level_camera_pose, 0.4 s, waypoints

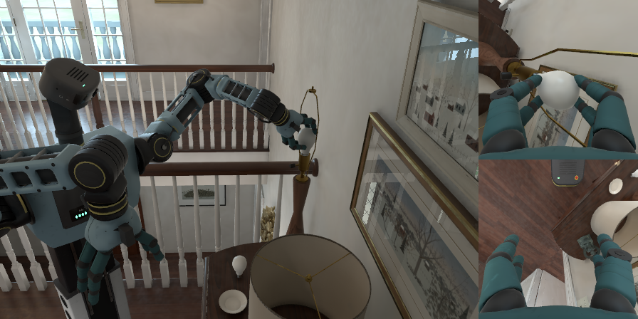R -202 499 457, 0 100 0, 68 0 73, 112, tips 19 -66 131, 19 66 131, -19 66 131, -19 -66 131. L 221 535 1054, 65 66 38, 57 -75 33, 44, tips 19 29 131, 19 -31 131, -19 -30 131, -19 29 131. Camera 1973, 1 51 86, 100 -1 0
R449625364500600500568500573112t500500500i500500500m500500500r500500500 L555634513565566538557425533044t500500500i500500500m500500500r500500500

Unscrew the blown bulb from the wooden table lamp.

L555634513535565567530424558030t500495499i500509498m500507498r500492498
